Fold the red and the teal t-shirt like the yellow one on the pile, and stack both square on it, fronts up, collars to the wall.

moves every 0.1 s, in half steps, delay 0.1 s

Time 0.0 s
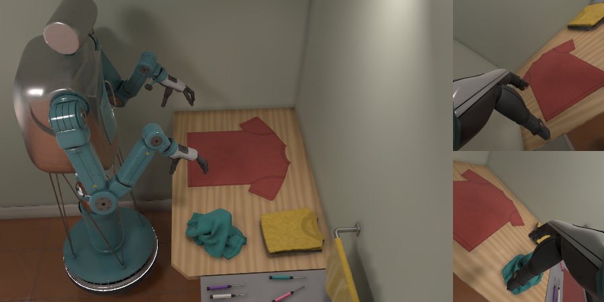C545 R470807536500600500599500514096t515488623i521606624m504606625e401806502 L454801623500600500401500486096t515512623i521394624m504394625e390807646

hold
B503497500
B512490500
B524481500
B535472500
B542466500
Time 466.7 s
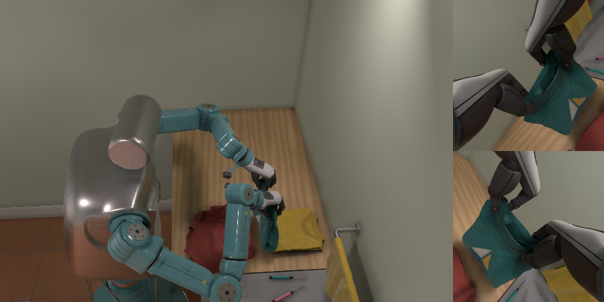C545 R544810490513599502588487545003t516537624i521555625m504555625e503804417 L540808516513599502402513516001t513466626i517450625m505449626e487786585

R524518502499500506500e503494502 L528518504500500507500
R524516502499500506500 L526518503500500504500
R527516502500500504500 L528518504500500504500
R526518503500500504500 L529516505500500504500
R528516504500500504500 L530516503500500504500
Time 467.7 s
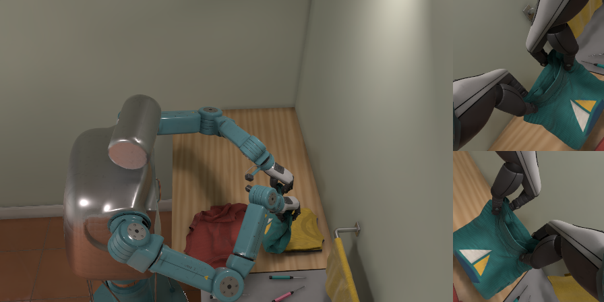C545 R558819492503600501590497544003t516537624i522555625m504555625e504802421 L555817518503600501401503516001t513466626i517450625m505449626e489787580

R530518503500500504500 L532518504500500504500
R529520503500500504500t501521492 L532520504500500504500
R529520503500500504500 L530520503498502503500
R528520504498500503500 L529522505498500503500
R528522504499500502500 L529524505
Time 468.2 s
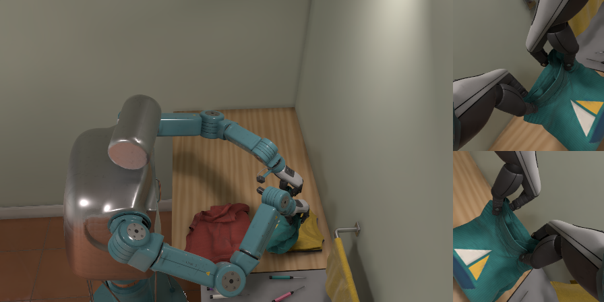C545 R565824493499600500589501545003t516537624i522554625m504555625e506801425 L563822520499600500401499517001t513466626i517450625m505449626e490788576

R526522503499500502500 L528526504501500503500
R527522502501500503500 L528526504
R526524503 L526524503499500502500
R524524502499500502500 L526526503498500503500
R521524503499500502500 L524526502
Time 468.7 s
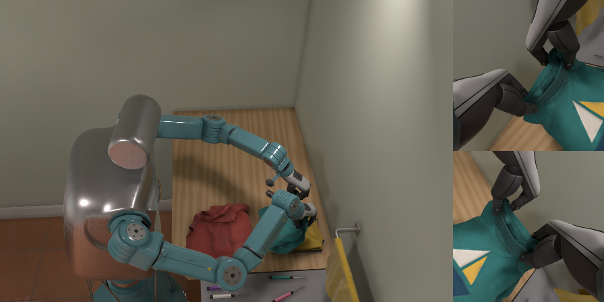C545 R572830494496600499589503545003t516537624i522554625m504555625e506801430 L570829520496600500401496517001t513466626i517450625m505449626e491788570

R522522501499500502500 L523524504501500503500
R521524503501500503500 L521524503
R520522502501500503500 L521524503499500502500
R518522501499500502500 L520526502499500502500
R517520503499500502500 L519524504
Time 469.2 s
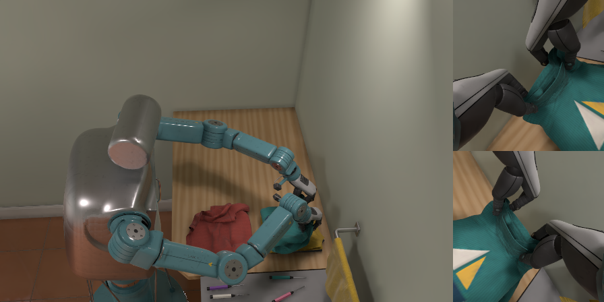C545 R577836494494600499589506545003t516537624i522554625m504555625e507800434 L576835521494600500402494517001t513466626i517450625m505449626e493789564

R517522503 L517522503499500502500
R517520503 L517522503
R515520502499500502500 L515522502
R513518501 L513520501502500501500
R513518501499500502500 L512520502501500503500
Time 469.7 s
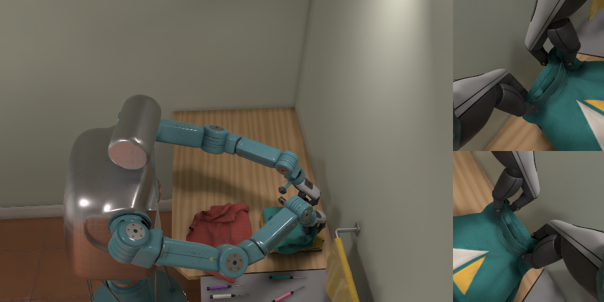C545 R581842495492600499589508545003t516537624i522555625m504555625e507799439 L580841522493600499402493517001t513466626i517450625m505449626e493788556

R513516501 L513518501
R511514501 L511516501
R506510501500500500500 L506510501
Rm500493497
Ri498486494
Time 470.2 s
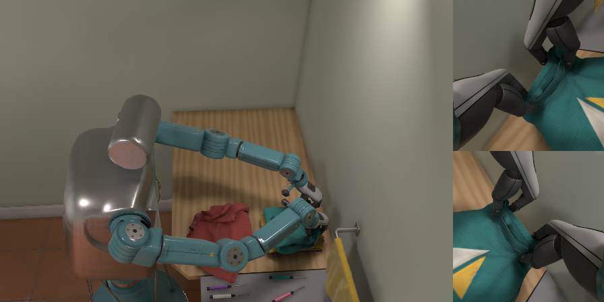C545 R583844495491600498589508545003t516537624i522555625m504555625e507797442 L582844522492600499402492517001t513466626i517450625m505449626e494787550

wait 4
Rt502521492 L501502503
hold
hold
hold
R503500499501500498500t502519493i500487495m501494497 L502500501501500498500t504473490i502514494m500507496e501492505
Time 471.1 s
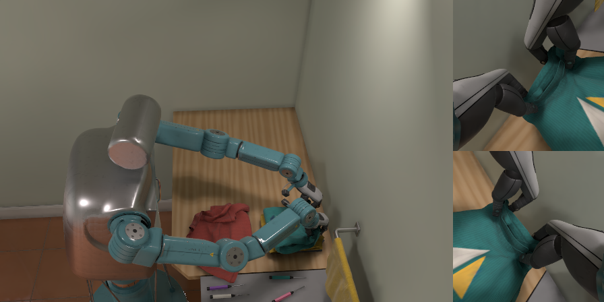C545 R583844495492600498589508545003t516537624i520555625m504555625e507797442 L582844522492600499402492517001t513466626i517450625m505449626e494787550

R503500502502500497500t501511497i500494498m501498499 L503500499500500496500t503481494i503508497m500503498e502494513
R505502503501500494500t500501500i500502500m500503500 L505500499501500494500t501495498i502492501m499494499e502498513
R505502503500500493500t499498500i499504500m500504500 L505502499501500494500t499493498i497494500m499498499
R505502503501500494500t499495500i500507500m500506500 L506500497501500494500t500500498i498491499m499493499
R505498503501500494500t499497500i500503500m500503500 L505500499500500493500t500498499i498496499m500498500
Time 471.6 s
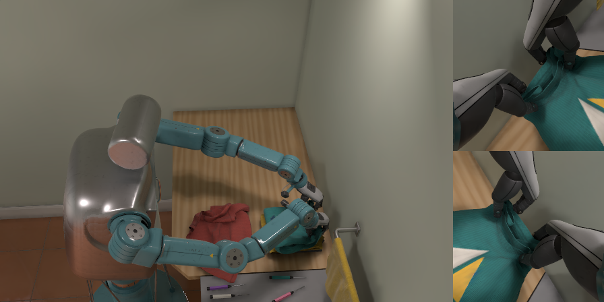C545 R584845496496600499589504545011t516534625i521560626m504560625e507799441 L583845522497600500401497517005t515464625i522443626m504444626e494787553

R505500503502500492500t499494500i500507500m500506500 L505500499500500493500t500505499i498491498m500492499
R505500503501500491500i500502500m500502500 L505500499500500493500t500503500i500496500m500497500
R505502503501500491500t499493499i500504500m500504500 L506500497501500494500t500510499i501494500m500493500
R504500505502500492500i500501500m500501500 L505500499502500492500t500505500i501498501m500497500
R504500505501500494500t500496500i500504500m500504500 L504500498501500491500t500507500i500496500m500494500
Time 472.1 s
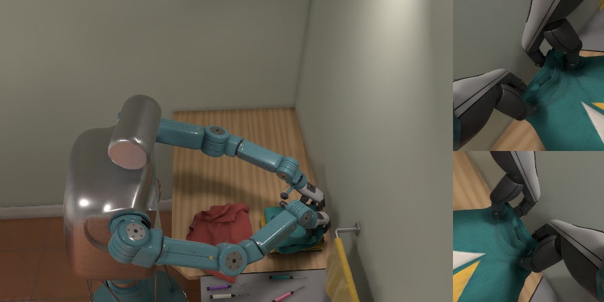C545 R586845496503600500590497544024t515526624i521565626m504565626e506801440 L585844521503600501401503516021t515471624i521435625m504435625e494788555

R505498503501500494500t500499501i500502500 L505500499501500491500t500503501m500497500
R505500503501500491500t501498501i500504500m500505500 L504500500501500494500t500504500i500495500m500495500
R503500502501500491500m500503500 L505500499501500494500i500497500m500497500e500496507
R503500502502500492500t500497500i500504500m500504500 L505500499501500491500t500504500i500496500m500496500e501496510
R506498501501500494500t500499500i500501500m500501500 L506498501501500491500
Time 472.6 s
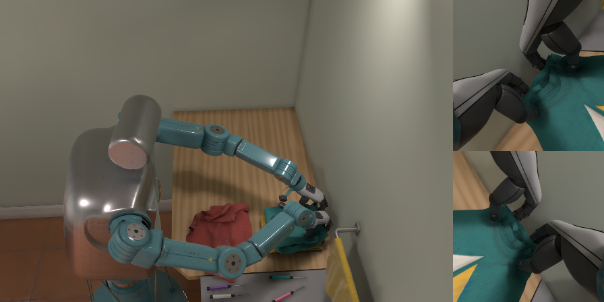C545 R587844497510599501589490544032t515524625i521570626m504570626e506803439 L586844521510599502402510516031t515476624i521430625m504430625e494788557

R507498500500500493500t500497500i500503500m500503500 L506496501501500494500t500504500i500497500m500497500
R508496502500500493500t500499500i500501500m500501500 L506496501501500494500i500497500
R509494501501500494500t500497500i500504500m500503500 L509494501501500494500t500503500m500497500
R506490501501500494500t500499500i500501500m500501500 L508490502501500494500i500497500
R504488500501500494500t500497500i500503500m500503500 L504488500501500494500
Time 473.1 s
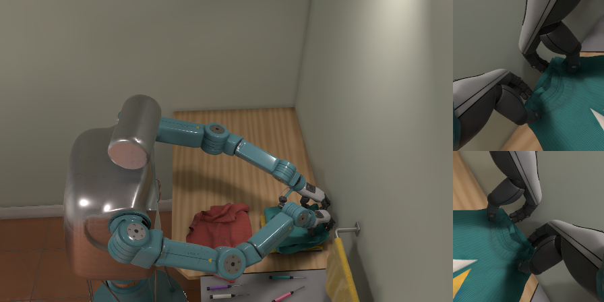C545 R589843497516599502588485544038t515521625i521574626m504573626e505803438 L588843521516599503403516517040t515481624i521426625m504426625e493788558

R502488501501500494500 L502488501500500493500
R500486500 L502486501
R500486500500500496500 L500484500499500497500
R498482499 L498482499501500498500
R498482499501500498500 L497480501502500497500
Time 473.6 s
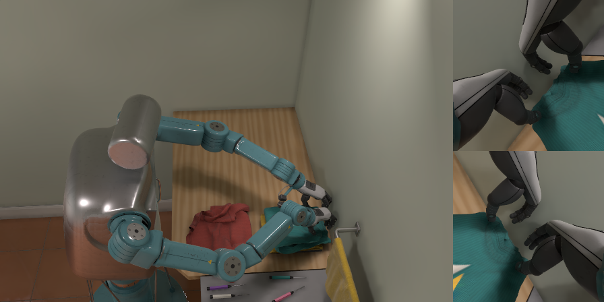C545 R590839497520598502588481544042t515519625i521575626m504576626e505803437 L589839522520598503403519517041t515481624i521424625m504425625e493787561

R498478499501500498500 L497478501
R497476498 L496478500
R494474499499500497500e503492486 L494476499499500497500
R492476498 L493474500
R496484500 L496482500
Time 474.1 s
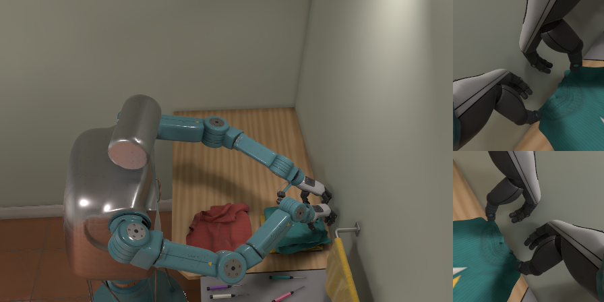C545 R589833497522598502587479544042t515519625i521575626m504576626e506802434 L587833521522597503404522517041t515481624i521424625m504425625e493785566

hold
R500500500
hold
hold
R493490496501500503500 L491492504501502503500
R489480491500498504500t500499500 L482482511501504505500t500501500m500499500
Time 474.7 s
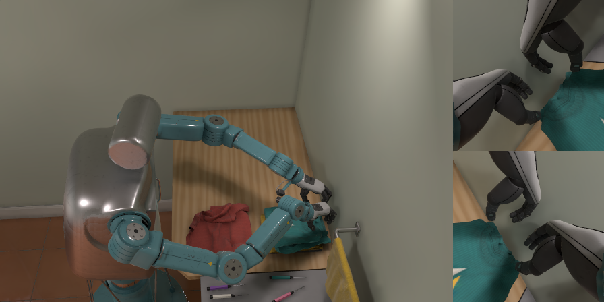C545 R588832497521598503587480544042t515519625i521575626m504576626e506801433 L587832522522598503404521517041t515481624i521424625m504425625e493785567

R485474487499498506500 L477474517500504507500
R481474485498498508500i500501500m500501500 L474474517499504509500t500502500i500499500
R476478482499498509500 L469480517499506511500
R473486482499498509500 L464486519499506511500
R470494480498498508500 L460494521499504509500
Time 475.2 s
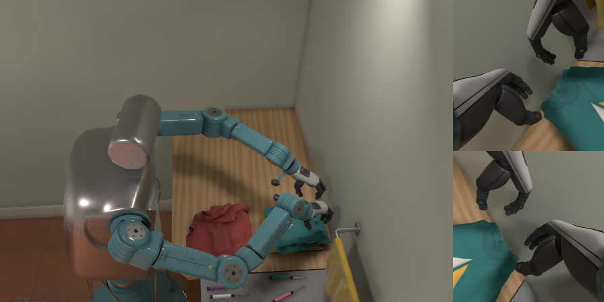C545 R582826493515599502588486546043t515518625i521576626m504576626e506800428 L579826526514599502403514522044t514483624i521424625m504424625e491782576

R468498479499498506500t500499500 L459498520499502506500m500499500
R465500477499498506500 L456500521499502506500
R464500479499498506500 L454500520499502506500e482494543
R464500479499498506500 L454500520500502507500
R463500481500498504500i500501500m500501500 L457500519
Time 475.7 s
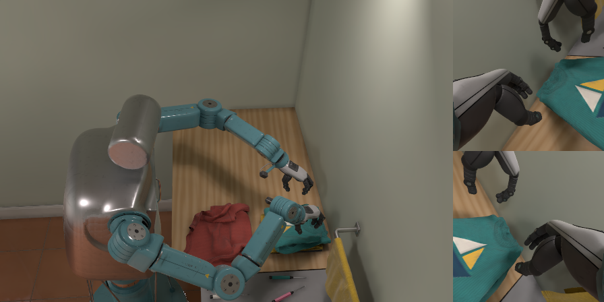C545 R573826487510600501587491548044t515517625i521576626m504576626e504803421 L567826531509600501403509523044t514483624i521423625m504423625e487781588

R464500482500498504500 L458502517500502504500
R466500483499498506500 L461500517499502506500
R469500485 L464500514
R473500487500498504500 L470500513500502504500
R482502492 L482500508
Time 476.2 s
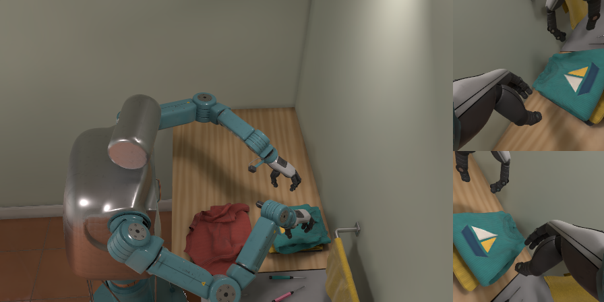C545 R564826483506600501587494549045t515517625i521577626m504577626e501805414 L557826535506600501403505525044t514483624i521423625m504423625e482782596

hold
hold
hold
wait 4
B496500500
B485500500
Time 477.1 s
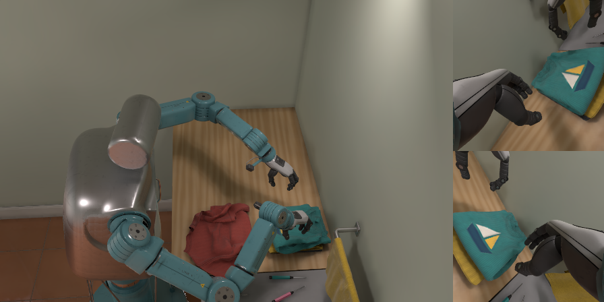C545 R563826482505600501587495550045t515517625i521577626m504577626e501805414 L556826536505600501403505525044t514483624i521423625m504423625e481781596

L497498498 B471501500
B458501500
L496496500 B448501500
B443500500
B443500500
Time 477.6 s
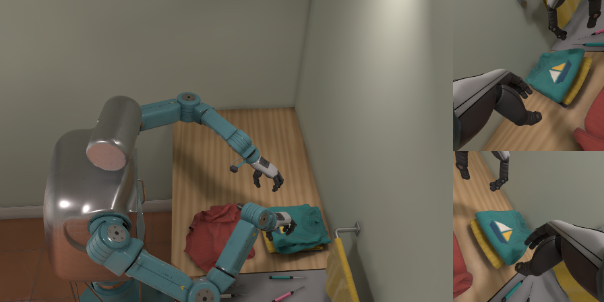C545 R543826480505600501587495550045t515517625i521577626m504577626e478805411 L536826533505600501403505525044t514483624i521423625m504423625e458781593

B448501500
B457501500
B470500500
B485500500
hold
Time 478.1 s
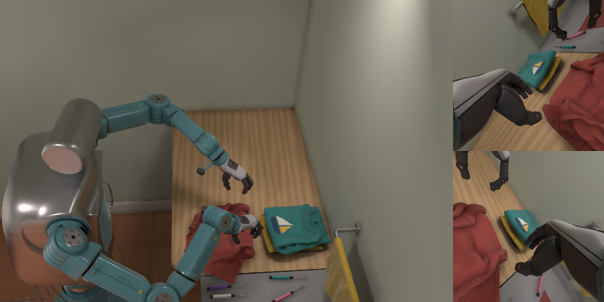C545 R519825477506600501587495550045t515517625i521577626m504577626e457805408 L512825530505600501403505525044t514483624i521423625m504423625e437781590

hold
hold
hold
hold
hold
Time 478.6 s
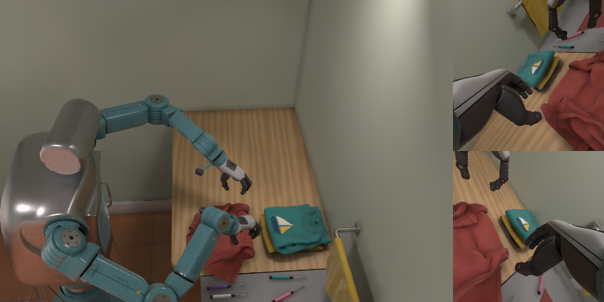C545 R520826477505600501587495550045t515517625i521577626m504577626e458805408 L513825530505600501403505525044t514483624i521423625m504423625e438781590

R485502498 L489502499500502500500
R468502496499498502500 L475504495
R456504493499496502500 L466506495499504502500
R453508494499496502500 L465508494500504504500
R450512495501496503500 L465512494500504504500
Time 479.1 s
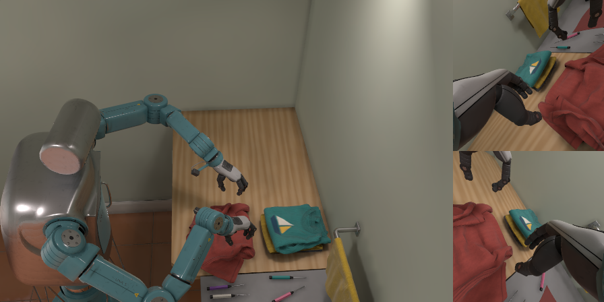C545 R513826476505600501586496551045t515517625i521577626m504577626e455807404 L508826529504600501404504527044t514483624i521423625m504423625e436782593

R448514494500494504500 L463514493501506503500
R447516493500494504500 L460516493499506502500
R447520493498494503500 L458518492499506502500
R447524495498496503500 L458520492500506504500
R450526495500496504500 L460520493500506504500t501499500
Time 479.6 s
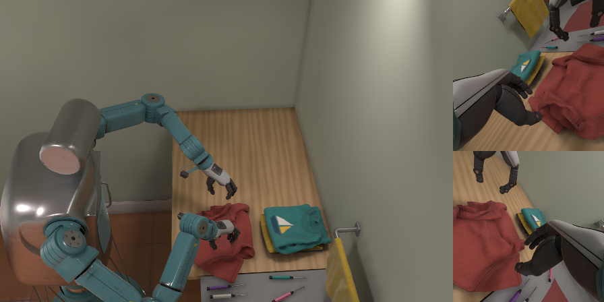C545 R499831474502600500583498555045t515517625i521577626m504577626e450811399 L497830527502600500405502532044t514483624i521423625m504423625e432785596

R452526495500494504500 L463522493500506504500t501500500
R452528495 L466524492499506502500e491506508
R456530496499496502500 L467526493499506502500i500501500m500501500
R463534497499496502500 L470526492500506500500i500499500
R468536500500496500500 L474526492500506500500t500495500i500502500m501502500
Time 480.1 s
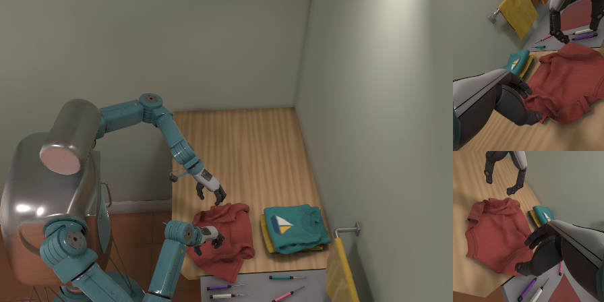C545 R487838473500600500581500558045t515517625i521577626m504577626e443815394 L488837525500600500407500537044t515483624i521424625m504424625e429788599

R470538499500496500500 L478528494500506500500t500499500i500501500m500501500
R473534498500496500500 L480526495500506500500
R479530500 L481524496
R487518502 L490514497500502500500
L497504498
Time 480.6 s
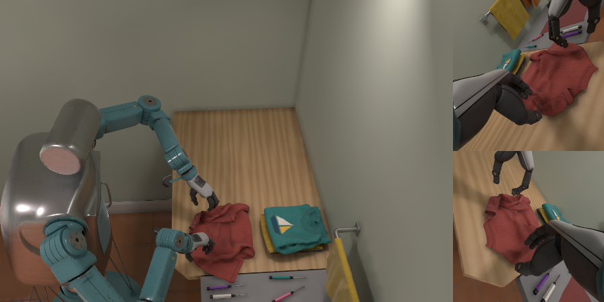C545 R480847473500600500580500561045t515517625i521577626m504577626e438819391 L482843524500600500409500541042t515481624i521425625m504425625e427791600

hold
hold
L500500500
hold
hold
R503500499 L502502501
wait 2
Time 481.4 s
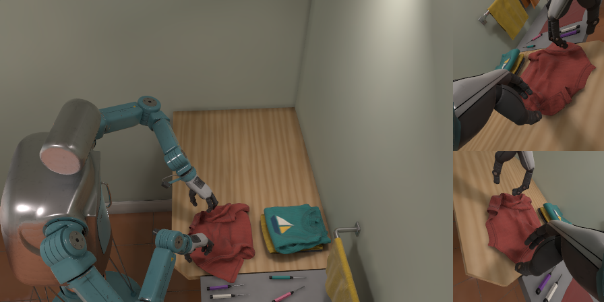C545 R480847473500600500580500561045t515517625i521577626m504577626e438819392 L483843524500600500409500541042t515482624i521425625m504425625e427791600

hold
R503504502500498500500 L498502496t500498500m500501500
R505510503i500499500m500499500 L493506492t500494500i500503500m500502500
R506512506500496500500 L490510490t500498500i500501500m500501500
R506512506500496500500t500501500m500498500 L490510490t500492499i500505500m500503500
R506514506500496500500 L491512492t500499500i500500501m500501500
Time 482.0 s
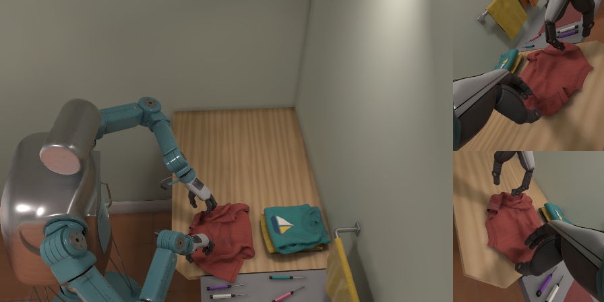C545 R481849474500600500578500562044t515517625i521576626m504577626e438819392 L481845522500600500409500541037t515478624i521426625m504426625e427793599

R507516504500496500500t501502500i500498500 L491516492501500503500t500501500i500501500
R507518504500496500500i500499500 L492516493
R505518503502496501500t500501500i500499500m500499500 L494516494t500502500i500501500m500501500
R503518502 L498518496
R502518501 L498518499500502500500
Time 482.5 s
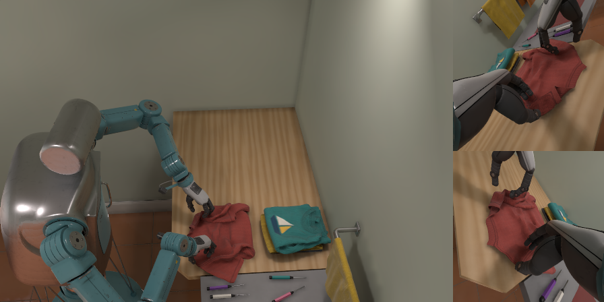C545 R483853475499600500576500565041t515519625i521575626m504575626e438820392 L479849520499600500409499541035t515478624i521428625m504428625e427795597

R500516500 L500516500
R500516500i500499500 L500516500i500501500
R500514500 L500514500
R500512500 L500512500
L500508500
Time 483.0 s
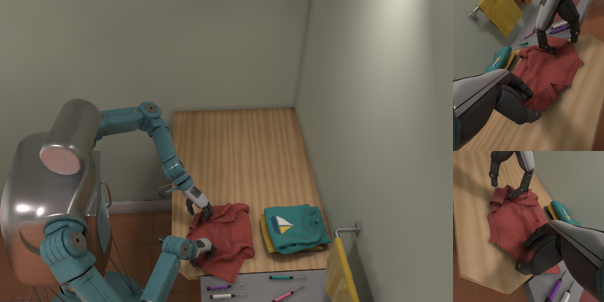C545 R483857475499600500576500565041t515519625i521574626m504575626e436821393 L479853520499600500409499542034t515478624i521429626m504428625e427797597

R500502500
hold
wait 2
R500502500
R500504500
R500504500
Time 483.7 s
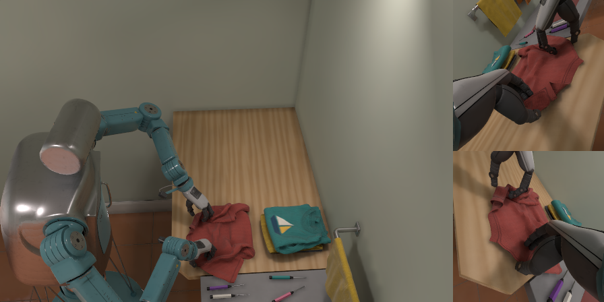C545 R483858475499600500576500565041t515519625i521574626m504575626e436821393 L479854520499600500409499542034t515478624i521429626m504428625e427797597

R500504500
R500506500
R500506500
R500506500
hold
hold
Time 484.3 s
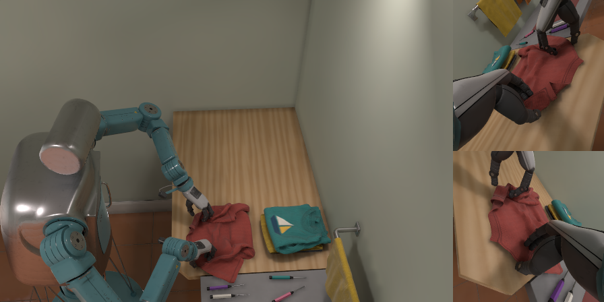C545 R483859475500600501576499565040t515519625i521574625m504574625e436821393 L479854520499600500409499542034t515478624i521429626m504428625e427797597

Ri500501500m500501500
Ri500502500
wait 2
R498506499t500505499i500498500m500499500 L500502500i500501500
R498508499t501512498i500493499m500497500 L499506502t500495499i500504499m500502499
Rt502519496i500488498m500494499 L499508502t500499500i500503500m500502500
R498508496t502520495i500486497m500493498 L499508502t500498500i500502500m500501500
Rt501515496i499489498m500493499 Lt501492499i500506499m500503500
Rt500506499i500495499 Lt500498500i500501500
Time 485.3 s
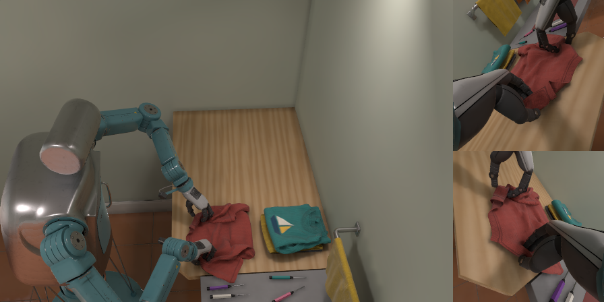C545 R483859475500600501576499565011t517538621i521562623m504567623e435822392 L479855520499600500409499542030t515476624i521432625m504430625e426798597

Rt499499501 Lt500495499i500505499
R497504498t499496502i500500501m500499501 Lt500489497i500508498m500505499
Rm500499501 L497500501t501483495i500513496m501506498
Rt499497501 Lt501485496m501506498
Rt500497502i500501501 Lt501490497i500507498m500505499
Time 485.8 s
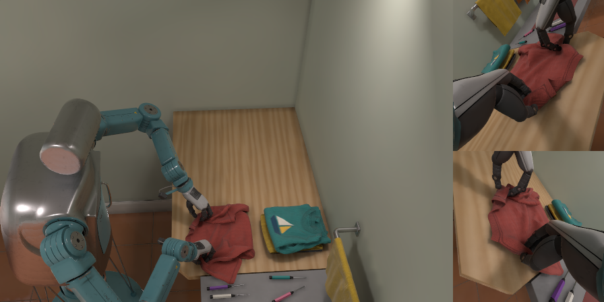C545 R483859475500600501576499565009t516538622i521560624m504564624e435822392 L478855521499600500409499542005t516461620i521444622m504437623e426798597

R498506496t500496502 Lm500504500
Rt500501500i500499500m500498500 L500500500t501493498i499506499m500503500
Rt500506498i500496499m500497500 L499500502t501492498i499507499m500503500
Rt500508498i500495499m500496500 Lt501491497i499508498m500503499
R498506496t501512496i500492498m500495499 Lt501490496i500509497m500504499
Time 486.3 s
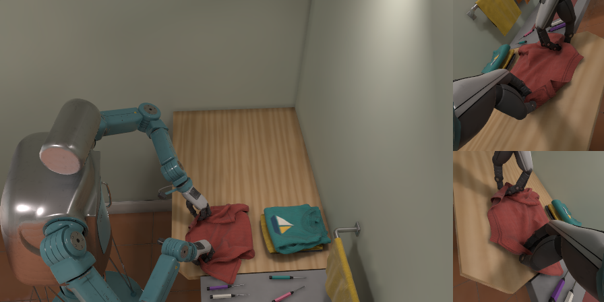C545 R483859475500600501576499565007t516538622i521558624m504562624e435821392 L478855521499600500409499542001t516459621i520445624m504442623e426798598

Rt501512496i500492497m500495499 L498500499t501489496
R496506495t501512495i500491497m500496499 L497500501i500510497m500503500
Rt501512495i499490497m500497499 Lt501489496
Rm500497499 Lt501489496m500502500
Li499510496m500502500
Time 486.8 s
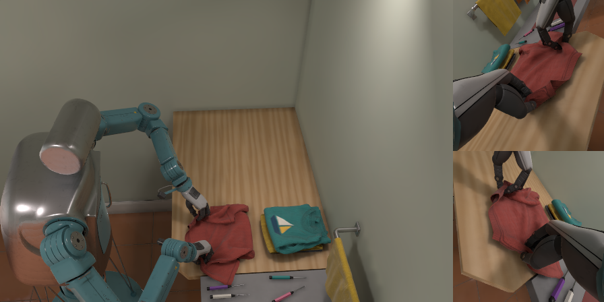C545 R482859474500600501576499565001t515541622i521557624m504557623e435821392 L478855521499600500409499542000t516459622i521446624m504445623e426798598

Rt502513495i500489496m500497499 Lt501487496i499511496m500503500
R498506496m500497499 L500500500m500503499
Lt501486495i499512495
Ri499489496 Li499513495m500504499
Rt501514495m501496499 Lt502486494
hold
Lt502485494i499514494
hold
Ri499488496
Rt502515494 Lm500504498
hold
Rm500496499
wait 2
R497496501m500495498 L500490504e501488505
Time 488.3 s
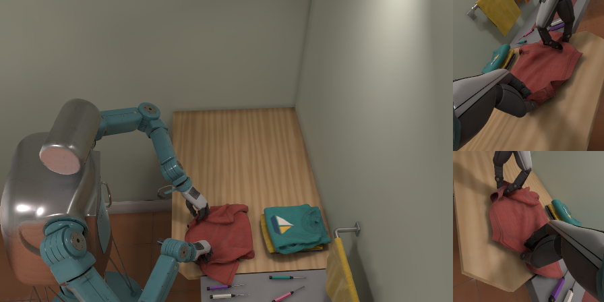C545 R482859474500600501576499565000t516541623i522556625m505556624e435821392 L478855521499600500409499542000t516459623i520446625m504447624e425798598

R498484503497502501500i498488495 L502480508e499482509
R501474505 L503474511500502500500e499480511
R503470506498504499500 L503474511e498482512
R504470509500504500500 L505472512500502500500
R506468510500504500500 L506472513499502497500
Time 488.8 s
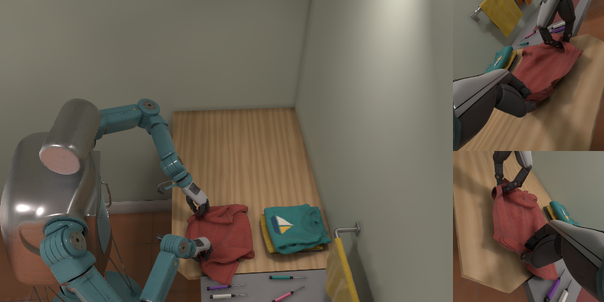C545 R482854475500600500577500563000t515541623i520556625m504556624e438821394 L478850523500600500410500543000t516459623i520446625m504447624e425793600

R504468509 L506470513
R506466510498504499500 L506470513499500497500
R506466510499504497500 L508470514500500496500
R506464513500504496500 L511468518501498494500
R508464514500502496500 L511466518501498494500
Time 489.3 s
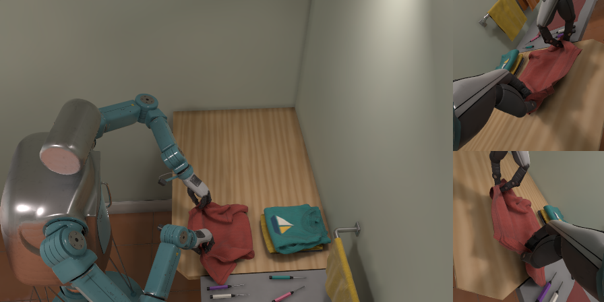C545 R484845478501600499579499561000t515541623i520556625m504556624e442819398 L480842527503600500410503544000t516459623i520446625m504448624e424789603

R510464515501502494500 L511466518501498494500
R512466516501502494500 L512466519501496494500
R514464520501504494500 L514466520501496494500
R516462521500504493500 L514464520500498493500
R516462521501502491500 L516464521500498493500
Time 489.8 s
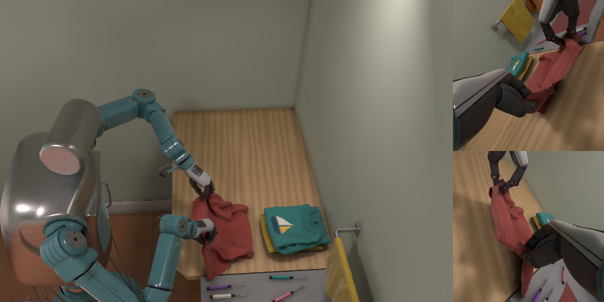C545 R487835482507600500581495558000t515541623i520556625m504556624e447817404 L484833532509600501409507541000t516459623i520446625m504448624e422785606

R516462521501502491500 L516462521500496493500e494476510
R518460522502504492500 L517462519502496492500
R518460522502504492500 L516460521502498492500
R516460521501502491500 L516460521500498493500
R516458521501504491500 L514460520500496493500
